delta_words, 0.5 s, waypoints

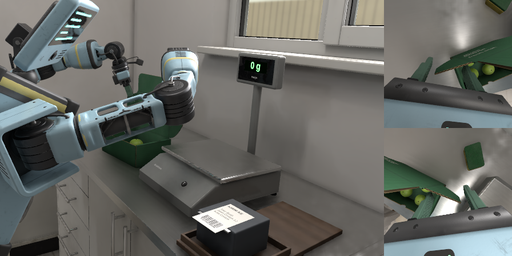R -36 270 1270, 3 94 35, 99 2 -14, 69. L -239 271 1488, 34 94 4, 17 -2 -99, 69. Base. Camera 464, 1 25 97, 100 -5 0

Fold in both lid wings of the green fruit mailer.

R down 7 away 2 tipaway 0 L right 3 down 7 tipaway 0 B500500500
